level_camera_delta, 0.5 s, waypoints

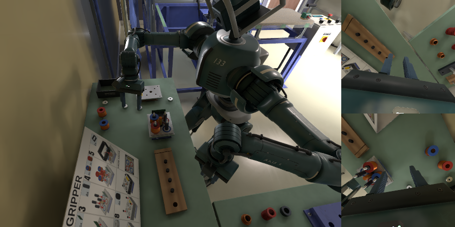R -154 563 565, -4 97 -24, -98 2 21, 62. L 149 547 237, 0 100 0, 74 0 -68, 29. Base. Camera 728, 3 73 68, 100 -4 0

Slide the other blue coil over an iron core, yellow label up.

R348565499500561500500 L500500500
